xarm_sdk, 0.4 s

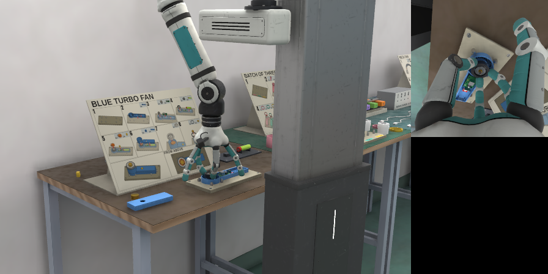R 230 116 43, 0 0 -100, 94 -34 0, 33, tips 0 -20 147, 89 -29 145, 15 21 147, -16 22 146, -89 -29 145. Base. Camera -951 1024 518, 78 -58 -24, -60 -80 1
arm.set_servo_cartesian([230.1, 115.8, 43.4, 180.0, 0.1, 70.2])
arm.set_gripper_position(178)
arm.move_thumb(0.0, -20.4, 146.7)
arm.move_index(89.0, -29.1, 144.8)
arm.move_middle(15.3, 21.5, 147.0)
arm.move_ring(-15.6, 21.9, 146.0)
arm.move_little(-88.6, -29.2, 145.1)
base.move(0.0, 0.0, 0.0)

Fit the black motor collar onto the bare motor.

arm.set_servo_cartesian([230.2, 115.7, 43.5, 180.0, 0.0, 70.2])
arm.set_gripper_position(191)
arm.move_thumb(0.0, -21.4, 146.7)
arm.move_index(89.0, -29.2, 144.8)
arm.move_middle(15.4, 22.6, 147.1)
arm.move_ring(-15.8, 22.9, 146.1)
arm.move_little(-88.7, -29.2, 145.0)
base.move(-0.1, 0.0, 0.0)
